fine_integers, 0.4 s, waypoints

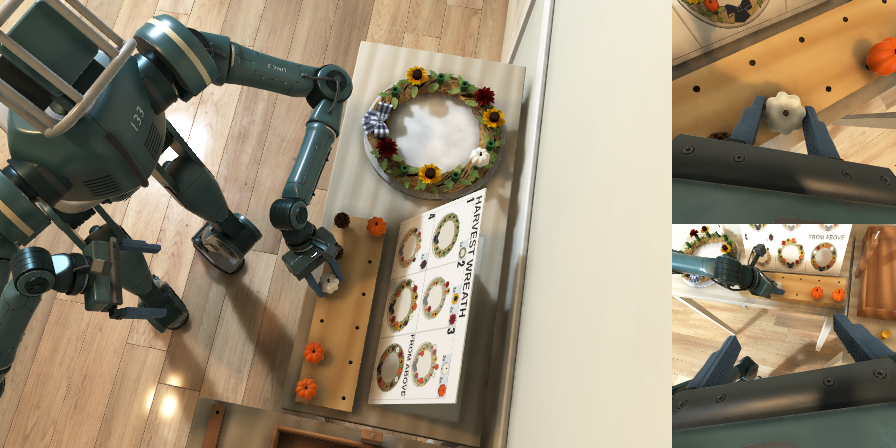R 357 -120 1126, 47 60 -65, 80 -59 3, 110. L 520 139 840, 57 -8 -82, -14 -99 0, 45. Base. Camera 854 -151 2336, -26 25 -93, 73 69 -2
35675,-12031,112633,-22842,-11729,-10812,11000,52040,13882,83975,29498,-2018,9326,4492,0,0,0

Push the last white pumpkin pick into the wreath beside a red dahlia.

35667,-12049,112675,-22841,-11729,-10817,11000,51225,16895,91119,29618,-1506,9393,3898,-1,-2,0
